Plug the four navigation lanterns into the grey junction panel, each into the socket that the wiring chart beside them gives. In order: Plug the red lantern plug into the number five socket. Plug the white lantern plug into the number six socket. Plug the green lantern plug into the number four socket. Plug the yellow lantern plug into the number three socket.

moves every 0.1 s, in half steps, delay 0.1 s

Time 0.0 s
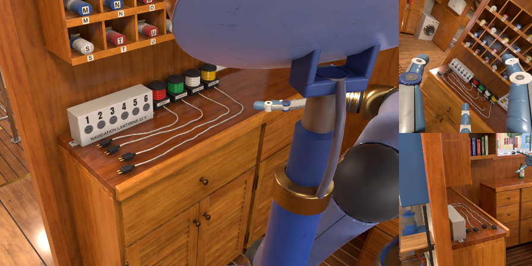C533 R541587431410507542541489590142t500418647i571541647m429541647e554572337

hold
B501497501
B503490503
B507479505
B511468508
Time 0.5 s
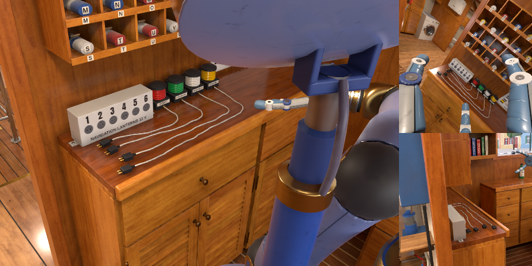C533 R543587434409507542541489591142t500418647i571541647m429541647e557572341

B514459511
B516452513
B519444514
B521439515
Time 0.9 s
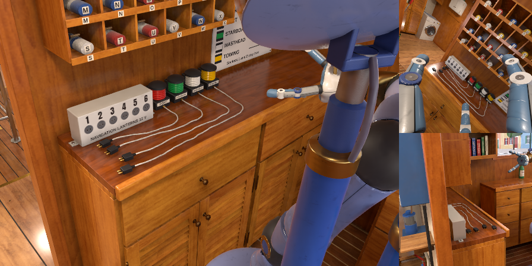C533 R552587451408507538538489592142t500418647i571541647m429541647e569572358

B522435517
B522434517
B522434517
B521437516
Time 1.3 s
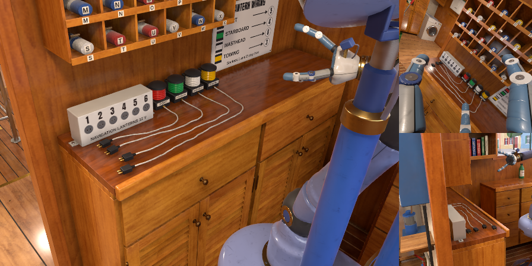C533 R564587474406507534533489594142t500418647i571541647m429541647e586572382

B520441516
B518447514
B516455512
B512464509
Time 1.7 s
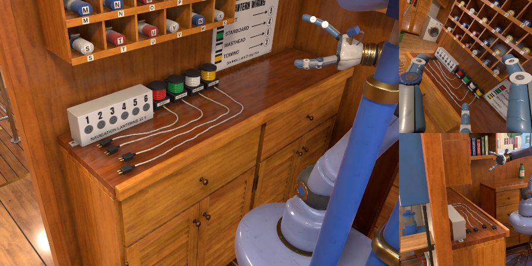C533 R573587494405507530529489595142t500418647i571541647m429541647e599572402

B509473507
B505484504
hold
hold
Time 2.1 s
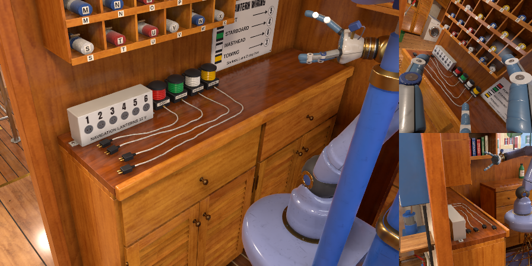C533 R576587501404507529528489595142t500418647i571541647m429541647e603572410

hold
hold
hold
hold
R480510497500498494500t500504500i496498500m504498500
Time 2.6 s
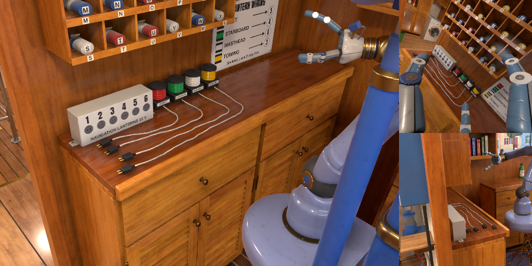C533 R576587500404507529528489595142t500418647i571541647m429541647e603572410

R456524493499496486500t500510500i492495500m508495500
R431536487499494480500t500512500i490494500m510494500
R417542487500492476500t500510500i491495500m509495500e483504477
R411546484502492472500t500507500i491495500m509495500e479504481
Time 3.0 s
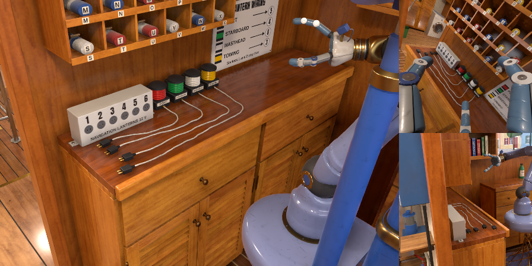C533 R565593499405517525523487596125t500430647i561535647m439535647e601573405

R407548482502490472500t500505500i491495500m509495500e481504483
R407546478502488472500t500505500i491495500m509495500e481502485
R405544478502488472500t500506500i491495500m509495500e493502489
R403542478502488472500t500507500i491495500m509495500e500502496
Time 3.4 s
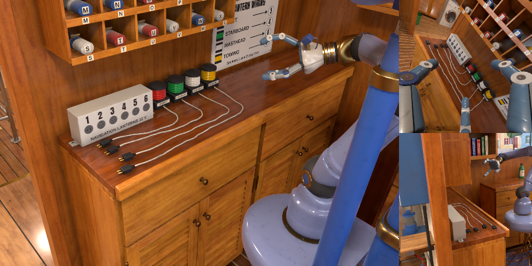C533 R546603495408536519513482597103t500437647i550529647m450529647e598574403

R403540476504488474500t500508500i490494500m510494500
R401536476504486476500t500508500i490494500m510494500
R401534476506486476500t500508500i490494500m510494500
R400532473506484476500t500508500i490494500m510494500
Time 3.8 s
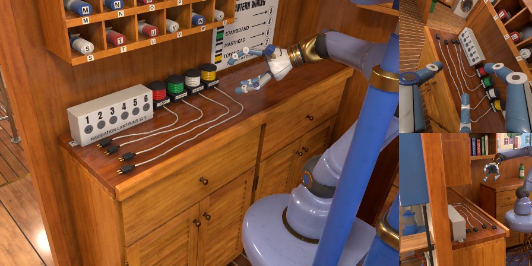C533 R526612490415552511500478598079t500447647i539522647m461522647e597573405

R398528473505484478500t500509500i489494500m511494500
R398524473505484480500t500512499i489494499m511494499
R396520473507482482500t500512499i495497499m507496499
R396516471507482484500t500512500i495497500m505497500
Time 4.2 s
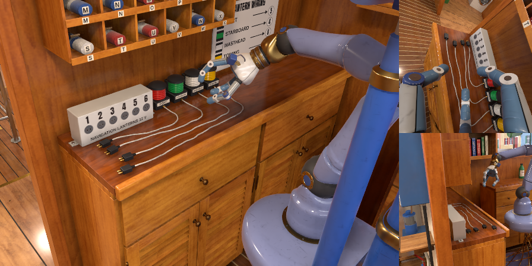C533 R506619485424565505485475596051t500460647i526515647m474515647e593570414

R396514471507482486500t500512500i496498500m504498500
R396510469507482490500t500502500i497498499m503498499
R396506469507482492500t500510497i485491494m515491494
R396504467507482492500t500504500i499499500m501500500
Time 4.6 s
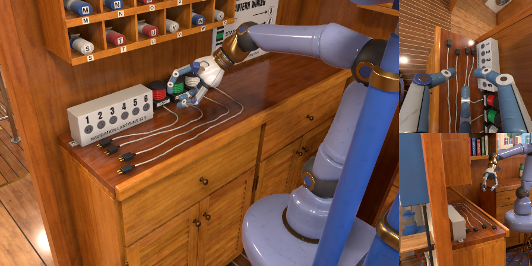C533 R485622479431573499470473591037t500470646i522513646m479512646e585567427

R396502465506482494500t500509498i492495497m508495497
R398498463508482499500t500499502i506504503m493504503
R402494464508484501500t500498501i505503502
R418494469506486500500
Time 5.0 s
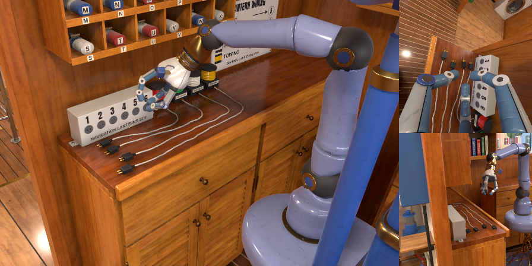C533 R464622472435576494457469585026t500477646i518510645m483510645e575567442

R439496478502490500500
R469498488500494502500
R490498495
hold
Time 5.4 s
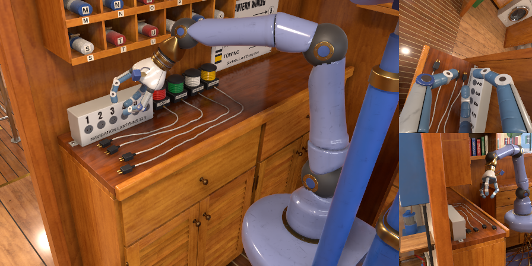C533 R453621468436576492451468581034t500475646i521512646m478513647e570568447

R500500500
hold
hold
R500502500
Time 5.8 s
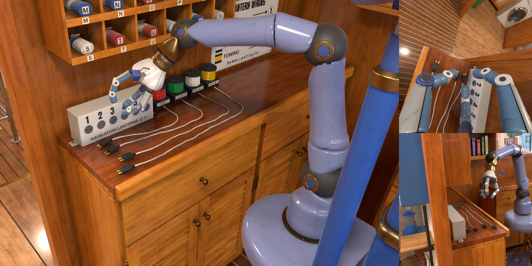C533 R453621468436576492452468581034t500475646i521512646m478513647e570568447

R500512500e502514504
R500528500e502530504
R500544502e500542502
R500554500e500544500
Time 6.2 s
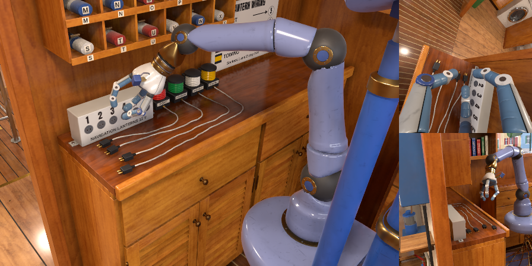C533 R453627468436576492452468581034t500475646i521512646m478513647e570573448

R500552500e500544500
R500544500e500542500
R500540500e500542500
R500540500e500542500
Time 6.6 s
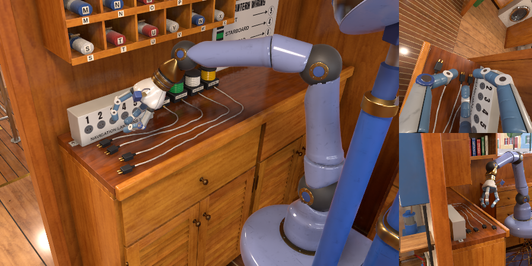C533 R453637468435576492452468581034t500475646i521512646m478513647e570582448

R500540500e500542500
R500540500e500542500
R500540500e500542500
R502538500e502542498
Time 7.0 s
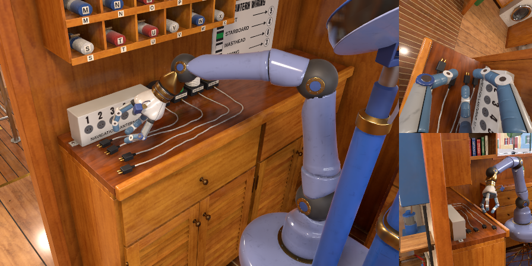C533 R453646468436576492452468581034t500475646i521512646m478513647e570591448

R502528500e502542498
R500514500
hold
hold
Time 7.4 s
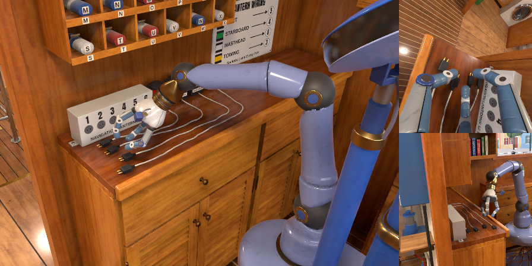C533 R453649468435576492452468581034t500475646i521512646m478513647e570597448

hold
R500500500
R500500502t500498500i502501500m498501500
R491506519t500496500i503502500m497502500
R479514543502498500500t500497500i503502500
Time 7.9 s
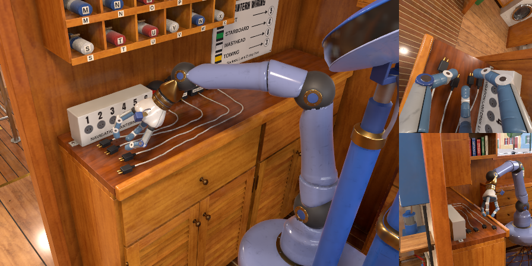C533 R452650469435576492452468581037t500473646i523513646m477513647e569597449

R467524568500494500500
R460530584500494500500
R458534593500494500500
R456532589502494502500
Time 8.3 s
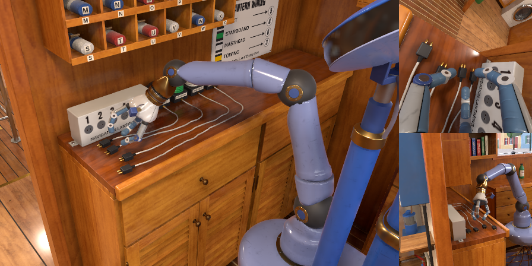C533 R445656485437576489448468579041t500472646i525514646m475514647e560603463

R465526576502494502500
R474520554
R486510529
hold
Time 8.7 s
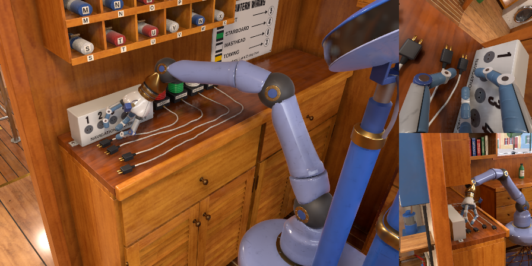C533 R439660497437576487445468577041t500472646i525514646m475514647e553610472

hold
hold
R500508506500506500500t500499500i501500500m499500500
R497518510500512500500
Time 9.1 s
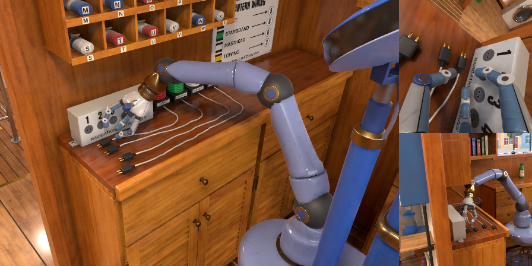C533 R439660497436576488447467578041t500471646i525514646m475514647e553609472

R494526506
R492528499500504500500
R488522493
R483514485
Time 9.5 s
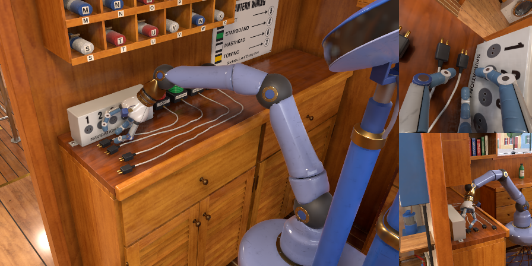C533 R437666498436576491450467580043t500471646i525514647m474514647e551610472

R481506479
R479502477
R479502477
R479504477t500498501
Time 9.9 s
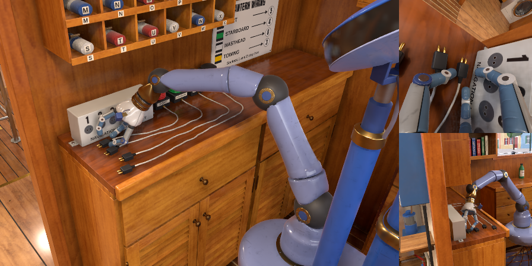C533 R433666494436576491450467580041t500472646i525514647m475515647e549611471

R483506483
R489510489t500497501
R494510494
Rt500500501i498499500m501498500
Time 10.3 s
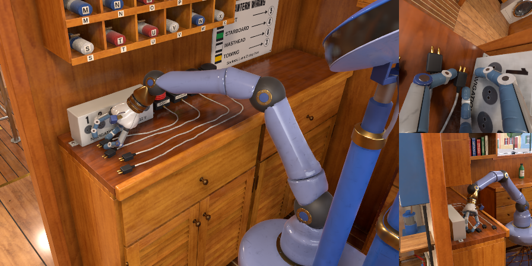C533 R431666491435576491450467580040t500473645i525514647m476516646e547611470

Rt500506501i493496500m506495500
Rt500504501i494497500m504496500
Rt500502499i493496497m506495497
Rt500506497i488493494m511492494
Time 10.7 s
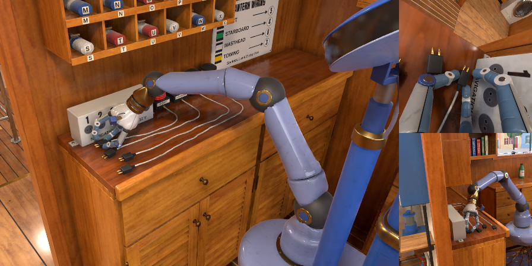C533 R431667491436576491450467580028t500479645i519511646m481513646e547611470

Rt500509495i485492491m515490491
Rt500509496i489494494m512492494
Rt500512496i493496497m511490495
R502498502t500511496i496497499
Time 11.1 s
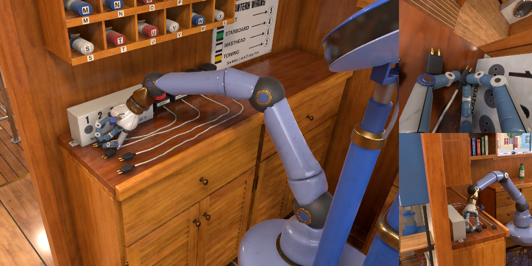C533 R431667491436576491450467580015t500481644i508505640m485512644e547611470

R510482503500502500500m512489494
R518466501500506500500t500508496i500499500m509489494
R526460502500518500500t500506498i504501502m506490496
R528464504500530500500m505490496
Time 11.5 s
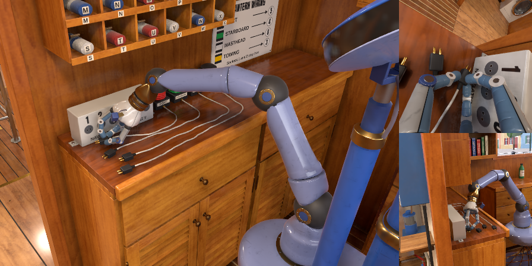C533 R434662491435576495455467583015t500481645i508504640m485512645e550608467

R532470508500536500500t500507497i502501501m506489495
R533474512500538500500t500509496i496499498m508489495
R535482516500538500500t500511495i493497497m510489494
R537488518500536500500t500512494i494497497m510488493
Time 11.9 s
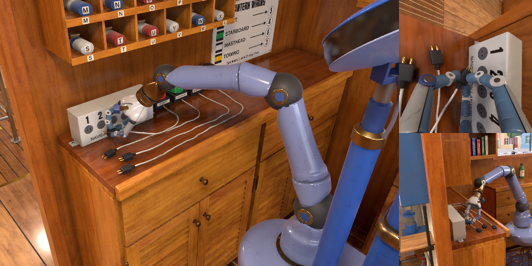C533 R441657494435575512479467592015t500481645i507504640m485511645e556602457

R537492522500536500500t500514494i495497498m512487493
R537496522502538500500m513487492
R537496522502538500500
R537498522500538500500
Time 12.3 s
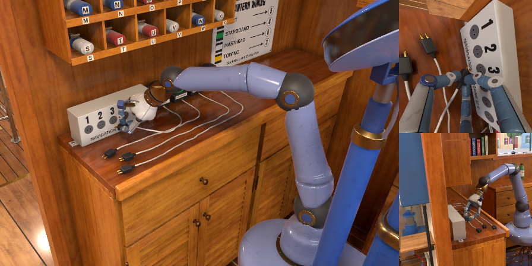C533 R449655499440575529504467594013t500482645i505503640m484511645e560599450

R536498524500538500500
R534498524502538500500t500512495i500498500m511486493
R534496524502538500500t500513494i498497499m513485492
R532498526500536498500t500511495i501499500m510487493
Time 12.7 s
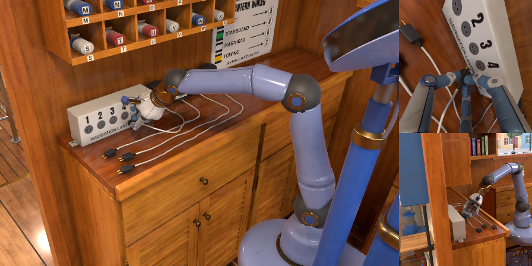C533 R457655505449574544530467590013t500482646i505503640m484511646e562598446

R528498530500536500500t500510495i503500501m509488494
R522498533502536500500t500509496i503501502m508488495
R508500533502530500500t500511495i501500500m509487493
R494504528500520498500t500510495i498500499m509488494
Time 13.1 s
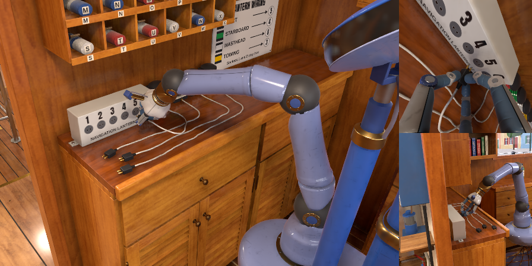C533 R461654512461574555550467580014t500481646i507503641m484511646e559599446

R491504517t500509496i500501500m507489495
Rt500506497i504504502m504492497
R500498500502500502500
R500498498i503502502
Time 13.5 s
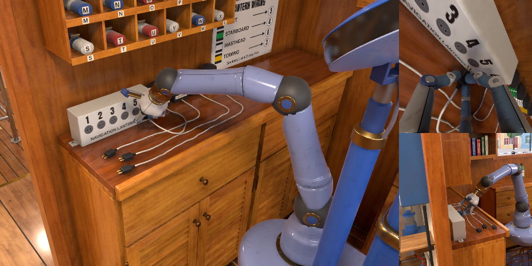C533 R460655514464574557553466578017t500481646i509505642m483510646e557600447

hold
R500500500
R496500506506502502500
R489498507512504505500
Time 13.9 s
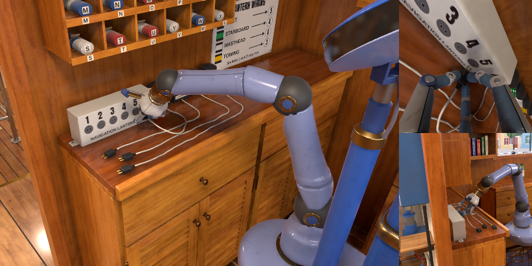C533 R460655515463572558554466577018t500481645i511506643m483510646e557600447

R488498507
R491500507
R493500510
R493500508
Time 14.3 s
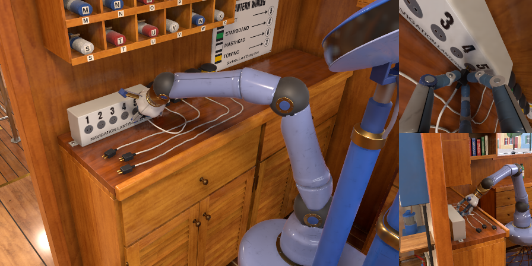C533 R458655516463570561555463575018t500481645i510506643m482510646e555601447

R493498508
R495498508i499499499m506493496
R496500506t500508497i497498499m508492496
Rt500509496i495497497m510491494
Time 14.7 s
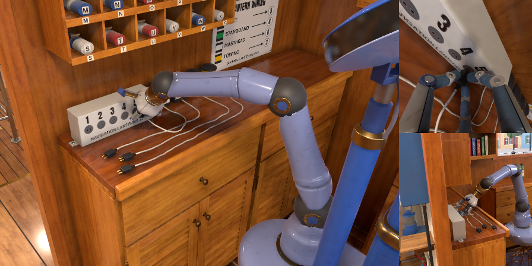C533 R457654517463570561555463575017t500481645i510505642m482510646e554601447

Rt500511495i494497497m512490494
Rt500512495i494497497m514489493
Rt500514494i495497497m515488492
R500500502502500500500t500516492i493496495m518486489
R500500502506500504500t500523487i486491488m526481481
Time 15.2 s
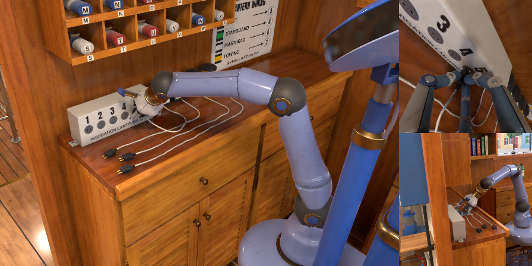C533 R457654517463570561555463575013t500482645i505503640m484510646e554601447

R500502502509500509500i485491488m527481480
R502502502511500511500
R502502502509500511500t500523486i488493491
R500502504506500506500
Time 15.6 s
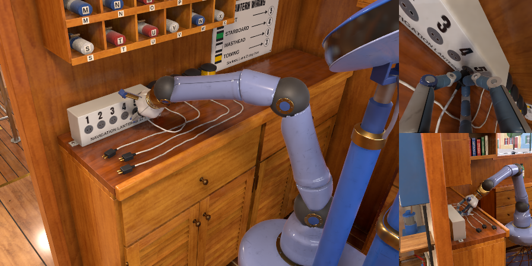C533 R457654517459563566557462573010t500482645i503501638m484510645e556600445

R498502506
R495500508
R493500510i489493492m526480479
R493502512
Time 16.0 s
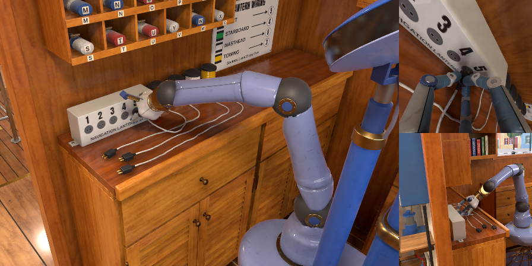C533 R457654517458562567558461572010t500483645i503502638m485510645e556600445

R493502512i490493493
R491502513
R489502513
R489504515i492493495m526479480
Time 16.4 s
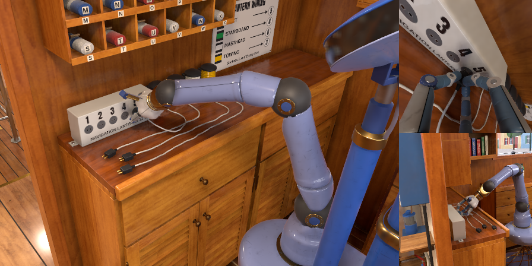C533 R456654518458562567558461572009t500483645i502501637m485510645e555600445

R489504515t500522488i489493492m528482480
hold
R491504515
hold
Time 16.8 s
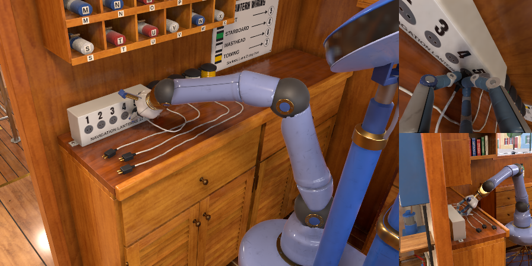C533 R456654518458562566558462572008t500483644i500501636m486511645e555600446

hold
hold
R495504512
R495504514
